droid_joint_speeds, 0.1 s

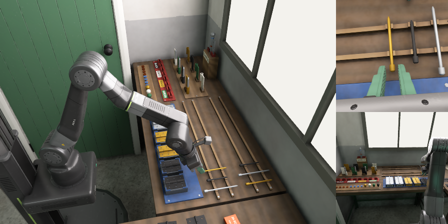R joints 14 36 81 11 37 -21, 633 -185 34, 44 0 -90, 0 -100 0, 21. Torso joints 359. Base. Camera 398 -806 881, 13 76 -64, 98 -18 -2

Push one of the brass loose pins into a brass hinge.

[0.01, 0.10, 0.05, 0.04, -0.14, -0.06, 0.81, 0.001, 0.000, 0.000, 0.00]
